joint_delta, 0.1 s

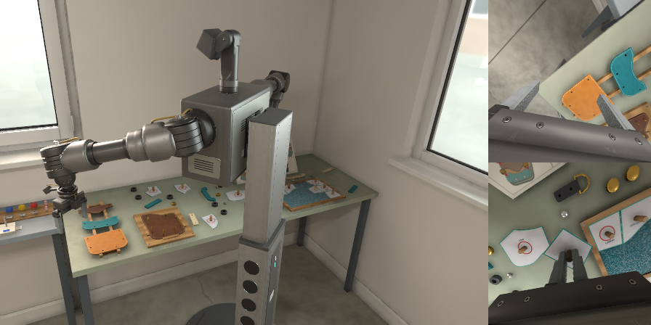R joints -5 96 -82 121 -3 -25 -35, 83 -536 92, 0 0 -100, -79 -61 0, 12. L joints 75 27 -97 70 -73 -8 133, 577 258 132, 0 0 -100, 0 -100 0, 110. Torso joints 840. Base. Camera -482 1143 970, 34 -85 -41, -92 -39 5

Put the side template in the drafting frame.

R426482391477699515572488
